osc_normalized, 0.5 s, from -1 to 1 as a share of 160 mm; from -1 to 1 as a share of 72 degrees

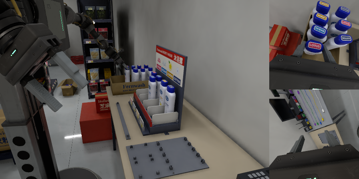R 312 -562 475, 63 -14 -77, -75 16 -64, 70. L 470 672 193, 67 12 -73, 18 -98 0, 57. Base. Camera 417 -879 607, 7 92 -38, 100 -8 -1

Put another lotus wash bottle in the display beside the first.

[0.000, 0.000, 0.000, 0.000, 0.000, 0.000, -0.28, -0.017, -0.009, 0.306, 0.000, 0.000, 0.000, 0.13, 0.000, 0.000, 0.000]
